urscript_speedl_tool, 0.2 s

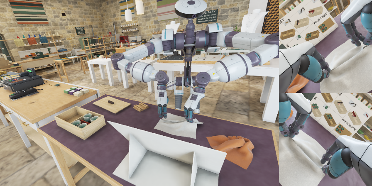R 110 525 825, 0 100 0, -32 0 -95, 0, tips 18 47 152, 33 68 156, 6 67 155. L 259 521 741, -1 100 -1, 64 1 77, 0, tips 21 -51 153, 31 -62 154, 7 -63 155. Base. Camera 1421, -4 39 92, 99 11 0

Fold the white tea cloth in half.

speedl(in_tool([0.033, 0.001, 0.020, -0.01, 0.00, -0.11]), a=5) # right
rq_move(237) # right
set_thumb([0.001, -0.005, 0.002]) # right
set_index([-0.007, 0.002, -0.004]) # right
set_middle([0.000, 0.006, -0.001]) # right
speedl(in_tool([0.000, 0.000, 0.000, 0.00, 0.00, 0.00]), a=5) # left
rq_move(255) # left
set_thumb([0.000, 0.000, 0.000]) # left
set_index([0.000, 0.000, 0.000]) # left
set_middle([0.000, 0.000, 0.000]) # left
set_base([0.000, 0.000, 0.00])
